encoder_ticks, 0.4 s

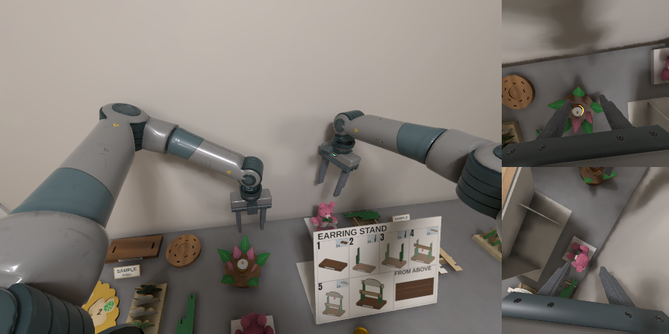R joints 95 5 -106 54 -77 81 86, 756 -21 249, 0 0 -100, 63 78 0, 70. L joints 96 41 -117 115 -96 67 -74, 536 208 151, 0 0 -100, 52 -86 0, 69. Torso joints 830. Base. Camera 138 36 750, 74 32 -60, 39 -92 0
3132,2104,846,2658,1176,2968,3022,70,3137,2510,721,3353,953,2813,1201,69,830,0,0,2048

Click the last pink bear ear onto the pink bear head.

done
